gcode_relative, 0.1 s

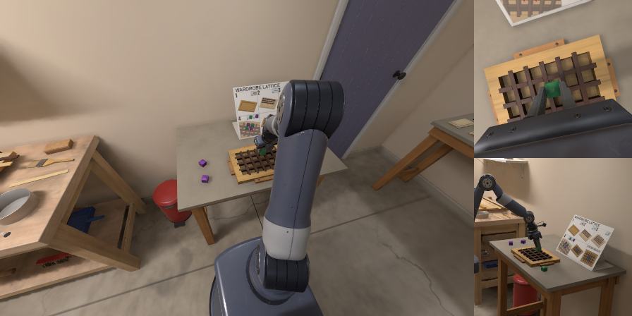R 544 -170 79, 34 -5 -94, -2 -100 4, 28. Base. Camera 17 130 653, 65 -20 -73, -29 -96 0

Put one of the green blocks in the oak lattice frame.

G91 G1 X0.4 Y-0.7 Z-0.8 A0.0 B0.0 C0.0 S0.0
